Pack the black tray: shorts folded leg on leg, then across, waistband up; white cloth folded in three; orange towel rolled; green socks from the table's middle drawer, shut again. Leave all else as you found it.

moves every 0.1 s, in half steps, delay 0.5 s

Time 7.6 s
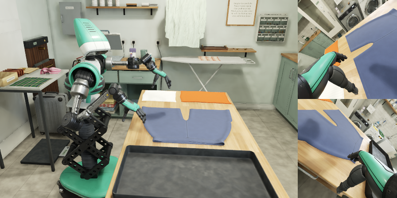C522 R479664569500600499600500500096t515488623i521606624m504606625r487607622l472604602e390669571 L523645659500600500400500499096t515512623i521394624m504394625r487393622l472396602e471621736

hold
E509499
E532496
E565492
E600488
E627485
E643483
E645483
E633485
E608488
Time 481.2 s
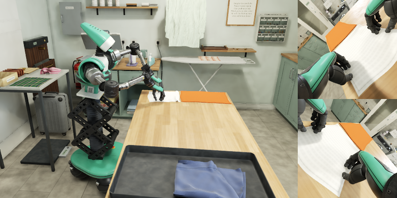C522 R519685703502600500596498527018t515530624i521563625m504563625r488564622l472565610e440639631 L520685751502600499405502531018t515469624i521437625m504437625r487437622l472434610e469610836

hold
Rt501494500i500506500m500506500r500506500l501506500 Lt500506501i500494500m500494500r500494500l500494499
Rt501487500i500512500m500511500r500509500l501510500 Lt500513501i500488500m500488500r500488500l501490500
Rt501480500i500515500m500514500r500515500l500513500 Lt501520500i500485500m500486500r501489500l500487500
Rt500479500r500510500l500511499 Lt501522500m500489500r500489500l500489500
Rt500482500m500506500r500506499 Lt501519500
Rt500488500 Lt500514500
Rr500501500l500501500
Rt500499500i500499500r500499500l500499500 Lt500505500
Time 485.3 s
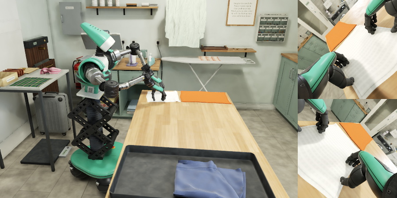C522 R519685703501600500596499527049t515515624i521579626m504579625r488580621l472582609e440639631 L520685751502600499405502530048t515483624i521421625m504420625r487420622l472418609e469610836

R498488502 L502488500500500502500t499501500
Rt500499500
hold
hold
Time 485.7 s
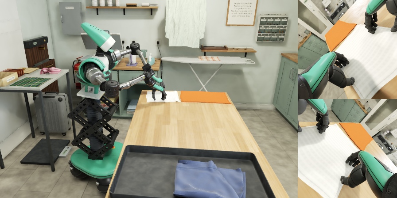C522 R520683703499600500596501527048t515516624i521579626m504579625r488580621l472582609e442638632 L521683752499600500405499530049t516484625i521421625m504420625r487420622l472418609e469609836

L500500500
hold
R500500500
hold
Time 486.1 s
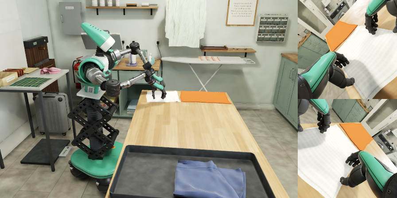C522 R519681703498600499596503527050t515514625i521579626m504579625r488580621l472582609e442638632 L521681752498600500405498530050t515485625i521421625m504420625r487420622l472418609e469608836

R500502500
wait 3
Rt500496500i500504500m500504500r500504500l500503500 Lt500504500i500496500m500496500r500496500l500496500
Rt500491500i500509500m500509500r500510500l501507500 Lt500510500i500491500m500491500r500491500l501493500
Rt500489500i500511500m500511500r500511500l501508500 Lt500512500i500489500m500489500r500489500l501492499
Rr500508500
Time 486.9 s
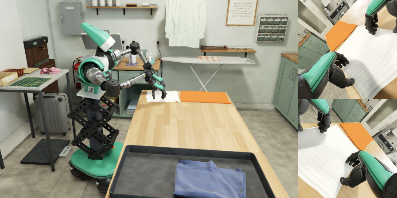C522 R519681703498600499596503527050t515514625i521579626m504579625r488580621l472582609e442638632 L521681752498600500405498530050t515485625i521421625m504420625r487420622l472418609e469608836

Rl500503499 Ll500496499
Rl499503499
hold
hold
hold
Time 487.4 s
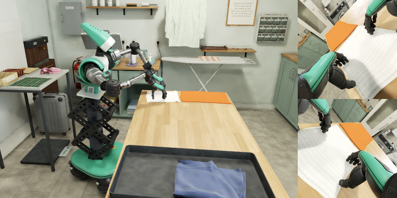C522 R519681704498600499596503527071t515504625i521590626m504590625r487591621l473590609e442638632 L521681752498600500405498530072t515497625i521410626m504410625r487409622l473410609e469608836

hold
R502502500 L498502498
R502504500 L496506494
R504508500e500496500 L494510492
R504512498 L494512494
R502514498 L494514496
R498516500 L496516498
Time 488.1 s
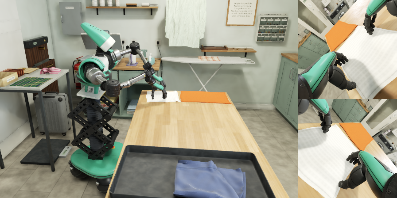C522 R519681703498600499596503527073t515502625i521591626m504591625r487592621l472593608e442638632 L521681752498600500405498530074t515498625i521409626m504409625r487408622l472407608e469608835

R500512500 L500512500
R500510500 L500510500
hold
hold
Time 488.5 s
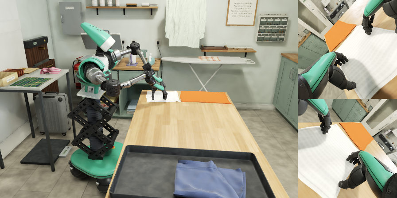C522 R520683703498600499596503527073t515502625i521591626m504591625r487592621l472593608e442638632 L520683750498600500405498530074t515498625i521409626m504409625r487408622l472407608e470609834

Ri500501500m501501501
Lm500499501
hold
Rt500504500i500495500m500494501r500494500l500491501 Lt500496500i500505500m500506501r500505500l500504501
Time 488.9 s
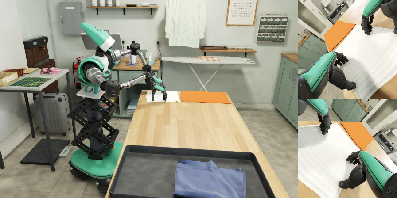C522 R520685703498600499596502527073t515502625i521591626m503591625r487592621l472593608e442638632 L520685750499600500405499530074t515498625i521409626m504409625r487408622l472407608e470610834

Rt500510500i500490500m500489501r500489500l500485501 Lt500491500i500511500m500512501r500510500l500510501
Rt500511500i500489500m500488500r500488500l500486501 Lt500490500i500512500r500511500l500512501
Rt500510500i500489500m500488500r500489500l500495500 Lt500490500i500512500m500512500r500511500l500511500
R498510498t500509500i500495500m500495500r500495500l500497500 Lt501490500i500505500m500505500r500505500l500505500
Rt500502500i500495500m500495500r500496500l500499500 Lt501491500i500505500m500505500r500505500l500503500
Rt500503500i500495500m500496500 Lt501497500m500502500r500505500l500503500
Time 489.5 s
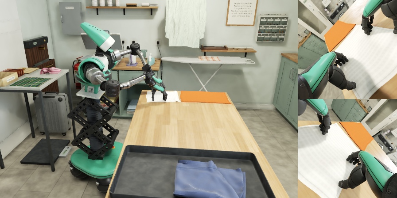C522 R520685703499600499596501527066t515506625i521587626m504588625r487586622l472584609e442638632 L520685750499600500405499530067t515495625i521414626m504412625r487413622l473412609e470610834

Rt500504499i500496499m500498499r500497500l500498500 Lt501485497i499512498m500506499r500506500l500505500
Rt501518497i499490499m500495499r500496500l500497500 Lt502473493i499519496m500510498r500505500l500505500
Rt502528493i499484497m500493498l500497500 Lt502473493i499519496m500510498r500505500l500505500
Rt502523494m500493499r500497500l500497500 Lt501487497i499512498m500508499r500506500l500506500
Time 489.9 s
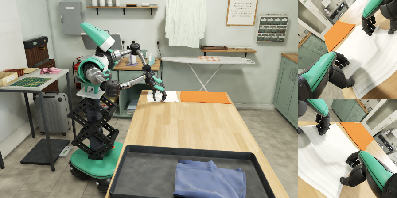C522 R520685704499600499596501527048t515516625i521580626m504578625r487576622l472577609e442638632 L520685750499600500405499530049t515485625i521422626m504421625r487423622l473422609e470610834

Rt499487502i500502500m500502501r500503500l500502500 Lt500502502i500503501r500507500l500507500
Ri500508502 Lt499508504i500499502m500504501r500507500l500507500
Ri500510502m500506502 Lt499510504i501498502r500506500l500506500
Ri500508502m500505502 Lm500502501r500505499l500505500
